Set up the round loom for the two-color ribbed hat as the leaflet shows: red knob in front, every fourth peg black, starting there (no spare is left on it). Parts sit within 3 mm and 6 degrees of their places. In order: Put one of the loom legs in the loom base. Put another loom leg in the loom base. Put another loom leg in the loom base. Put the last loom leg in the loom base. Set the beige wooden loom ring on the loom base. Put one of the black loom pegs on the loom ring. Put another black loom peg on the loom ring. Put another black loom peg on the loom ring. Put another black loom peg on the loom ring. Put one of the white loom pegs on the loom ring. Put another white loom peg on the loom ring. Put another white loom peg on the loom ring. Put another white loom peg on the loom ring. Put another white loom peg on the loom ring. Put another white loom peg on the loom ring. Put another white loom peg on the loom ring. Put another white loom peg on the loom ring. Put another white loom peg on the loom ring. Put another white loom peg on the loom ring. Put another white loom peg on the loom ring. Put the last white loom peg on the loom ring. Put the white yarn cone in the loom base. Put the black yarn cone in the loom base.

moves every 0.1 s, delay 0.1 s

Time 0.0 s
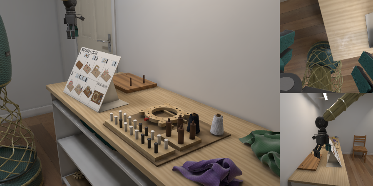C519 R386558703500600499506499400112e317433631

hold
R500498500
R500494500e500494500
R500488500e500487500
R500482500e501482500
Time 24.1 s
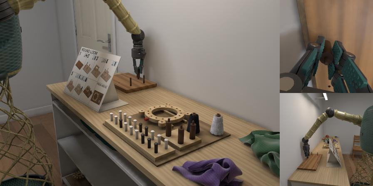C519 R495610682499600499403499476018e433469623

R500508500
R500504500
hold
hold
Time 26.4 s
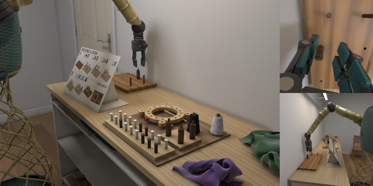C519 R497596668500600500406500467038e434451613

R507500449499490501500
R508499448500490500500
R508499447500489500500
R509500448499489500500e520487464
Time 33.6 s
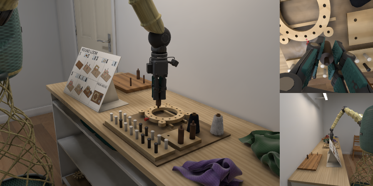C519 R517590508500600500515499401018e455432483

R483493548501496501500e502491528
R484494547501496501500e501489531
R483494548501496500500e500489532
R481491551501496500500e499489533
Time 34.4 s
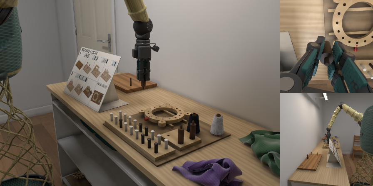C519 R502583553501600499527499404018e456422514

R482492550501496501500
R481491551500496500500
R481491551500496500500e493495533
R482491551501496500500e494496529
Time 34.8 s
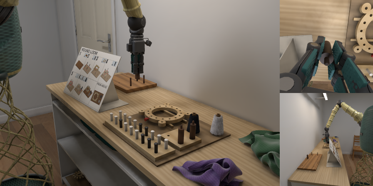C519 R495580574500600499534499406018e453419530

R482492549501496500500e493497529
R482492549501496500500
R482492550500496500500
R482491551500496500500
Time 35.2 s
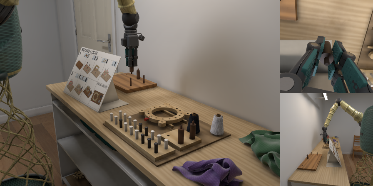C519 R487577596500600500539500408018e450417544

R481492551501496500500
R482492549501495500500e494502525
R482492549500495501500
R483492550501496501500
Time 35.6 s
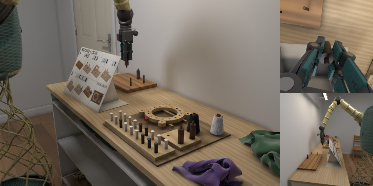C519 R479573619501600499546499411018e446417559

R482492551501496500500
R481493550500496500500
R481499549500496500500e492510530
R483507548501496500500e496516531
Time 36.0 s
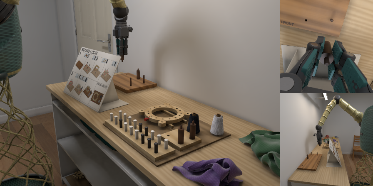C519 R471570641500600499551499414018e442419572

R486522541501497500500e499522534
R489536532501497500500e501528535
R493546519e505532531
R497548508e507532525
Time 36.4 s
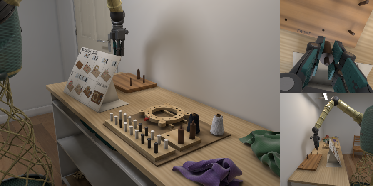C519 R465579659500600499556499417018e441428587

R500539501e506526517
R501527499e504517511
R500513499e502508505
Re500502502
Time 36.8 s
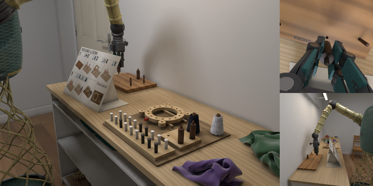C519 R464596662500600500556500417018e444440595

hold
hold
R500500499
hold
R500500499
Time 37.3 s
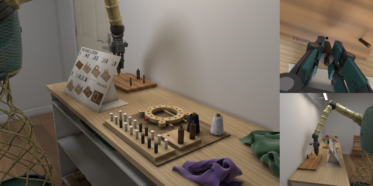C519 R464597661500600500556500417018e444440596

R501501497
R502501496
hold
hold
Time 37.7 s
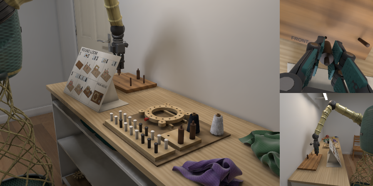C519 R465597660500600500556500417018e444440595

R499500500
hold
R500501500
R500511500
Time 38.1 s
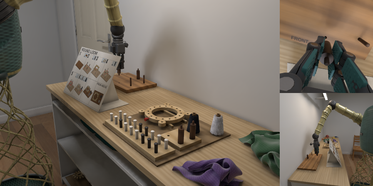C519 R465597660500600500556500417018e444440595

R499522501
R498528501
R499527501
R499520500
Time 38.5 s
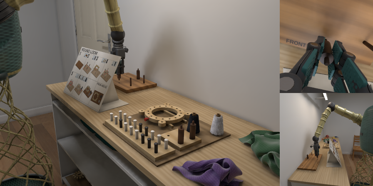C519 R464607661500600500556500417018e445446599

R499513500
R500509500
R500508500
R500506500e502505501
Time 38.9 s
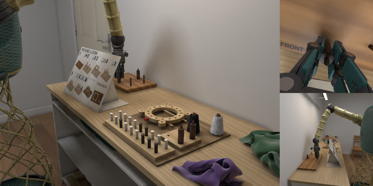C519 R464613661500600500556500417018e446451602

Re501502500
hold
hold
R500500500
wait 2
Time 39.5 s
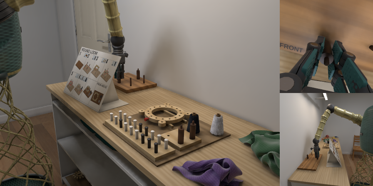C519 R464613661500600500556500417018e446452602

hold
R500500500500500500510
hold
hold
hold
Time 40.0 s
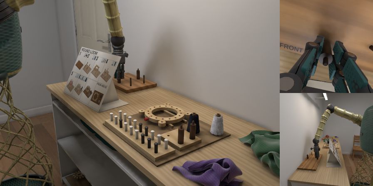C519 R464613661500600500556500417028e446452602

R500497500
R500490500
R499482500
R499477500
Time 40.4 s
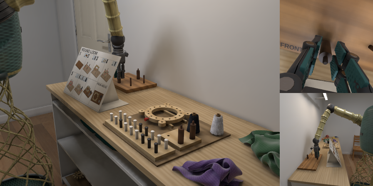C519 R465612661500600500556500417028e446451601

R499473500
R500469500
R501462500
R501453498e494469479
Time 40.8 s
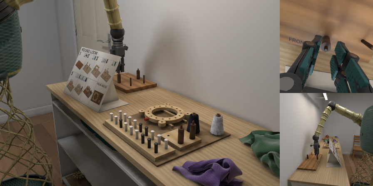C519 R464600661500600500556500417028e444442597

R503450491e495466472
R509454479500502500500e499468466
R515467466499503500510e504474463
R521483457499504500500
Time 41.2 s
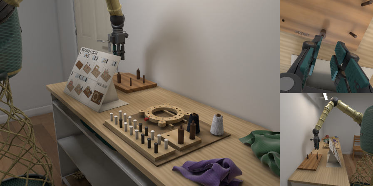C519 R466580656501600501555500416028e441427586

R524496452500504501500
R524502450500504501500
R524504449499504500500
R523504449499504500500e512497468
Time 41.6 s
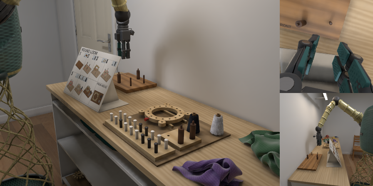C519 R476576636500600500550500413038e446422570

R522504450499504500500e513498465
R524504450500504500500
R524504450500504500500
R523504450499504500500
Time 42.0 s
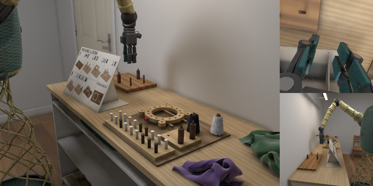C519 R486577613500600500545501410038e451421554

R523504450499504499500
R523504450499504499500e508502465
R523503450499504500500
R524504449500504500500
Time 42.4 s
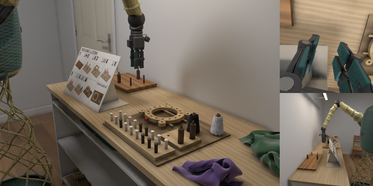C519 R496579591500600500539500408038e455421539

R524504450500504500500
R523504450499504500500
R522503451499504500500e504507465
R523503450499504499500e504508463
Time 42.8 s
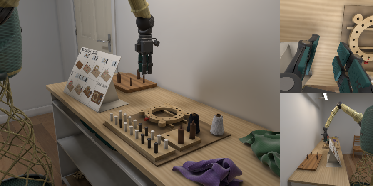C519 R507581568500600500533501406038e458424521

R524504449499504499500
R524504450500505500500
R523504451500504500500
R523504450499504499500
